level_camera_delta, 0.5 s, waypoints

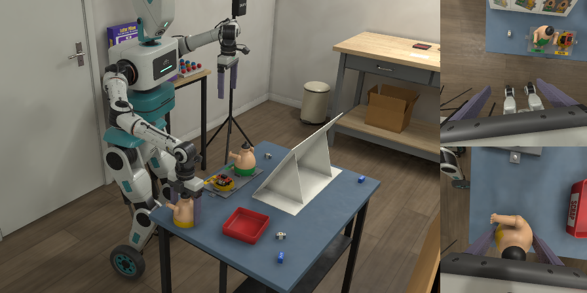R -102 959 1264, 0 100 -1, 79 0 -61, 91. L 47 693 1825, 0 100 0, -41 0 -91, 128. Base. Camera 979, 1 47 88, 100 -2 0

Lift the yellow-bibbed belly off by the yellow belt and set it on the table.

R500501500501500500521 L500500500
